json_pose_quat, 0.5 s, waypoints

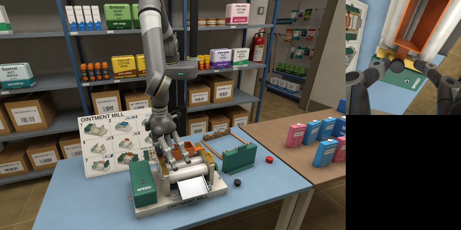R 617 54 195, 0 0 -100, 72 70 0, 45, tips 0 -37 176, 30 125 156, 0 31 178, -30 125 157. Base. Camera 1247 193 664, -89 -13 -43, -13 99 -3
{"arm": {"position": [0.617, 0.054, 0.195], "rotation": [0.001, 0.388, 0.922, 0.001], "gripper": 0.045, "thumb": [0.000, -0.037, 0.176], "index": [0.030, 0.125, 0.156], "middle": [0.000, 0.031, 0.178], "ring": [-0.030, 0.125, 0.157]}, "base": [0.000, 0.000, 0.000]}

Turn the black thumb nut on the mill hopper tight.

{"arm": {"position": [0.645, 0.088, 0.194], "rotation": [0.000, 0.391, 0.921, 0.001], "gripper": 0.040, "thumb": [0.000, -0.032, 0.176], "middle": [0.000, 0.030, 0.178], "ring": [-0.030, 0.126, 0.156]}, "base": [0.000, 0.000, 0.002]}
